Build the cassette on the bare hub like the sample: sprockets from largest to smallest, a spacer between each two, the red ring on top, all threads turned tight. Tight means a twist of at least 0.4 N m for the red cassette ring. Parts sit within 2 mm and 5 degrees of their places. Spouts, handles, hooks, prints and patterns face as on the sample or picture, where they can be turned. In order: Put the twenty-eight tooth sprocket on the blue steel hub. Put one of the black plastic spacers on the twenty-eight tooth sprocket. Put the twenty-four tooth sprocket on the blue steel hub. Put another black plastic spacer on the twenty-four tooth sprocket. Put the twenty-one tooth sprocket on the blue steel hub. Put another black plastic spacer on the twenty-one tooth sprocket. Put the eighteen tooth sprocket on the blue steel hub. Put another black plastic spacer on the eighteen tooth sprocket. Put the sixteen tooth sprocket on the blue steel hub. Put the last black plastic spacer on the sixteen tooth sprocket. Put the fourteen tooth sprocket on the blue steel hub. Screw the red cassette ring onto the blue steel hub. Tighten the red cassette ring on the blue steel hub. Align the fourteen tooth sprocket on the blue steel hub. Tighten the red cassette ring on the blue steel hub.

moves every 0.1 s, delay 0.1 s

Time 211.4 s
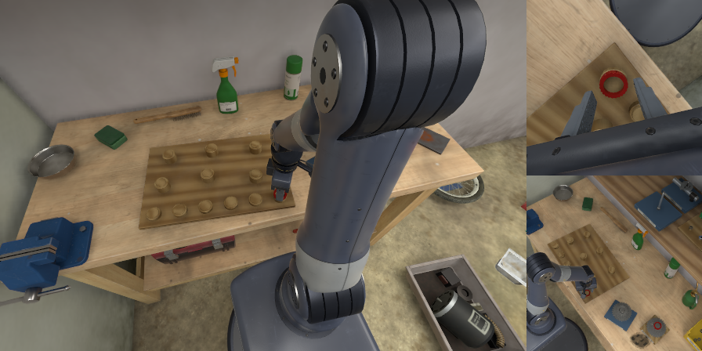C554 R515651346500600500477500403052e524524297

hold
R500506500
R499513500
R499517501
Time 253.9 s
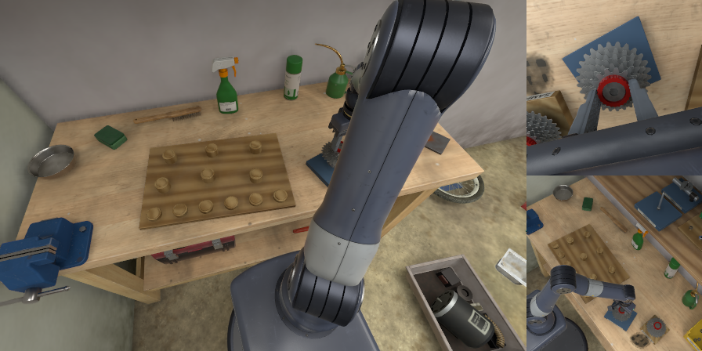C554 R562640378499600500410499457040e541531314

hold
R501499499501501499530
R501500499
R501503499
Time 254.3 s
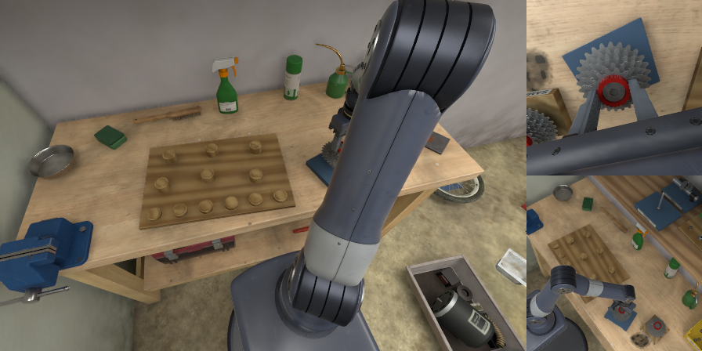C554 R562640378499600500410499456048e541531313

R500505500
R500504500
hold
hold
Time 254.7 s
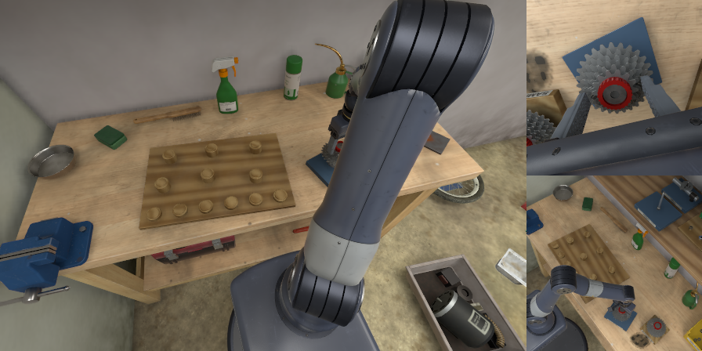C554 R562641378500600500410500456070e541531314

R500500499500500500480
hold
hold
hold
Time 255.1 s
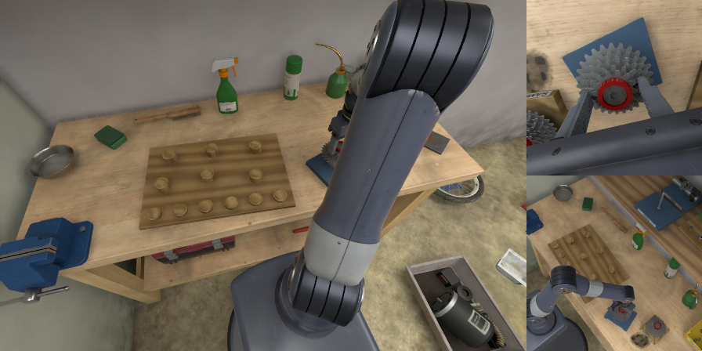C554 R562641378500600500410500456058e541531314

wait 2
R500499500500498500500
R500499500500496500500
R500500499500500500500
hold
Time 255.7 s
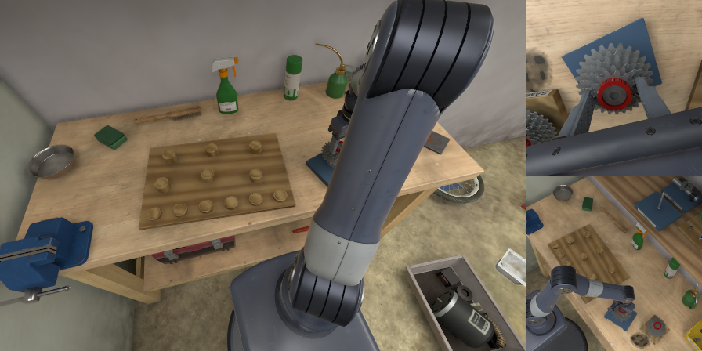C554 R562641378500600500411500455057e541531314

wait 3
R500500500500501500510
hold
hold
R500499499
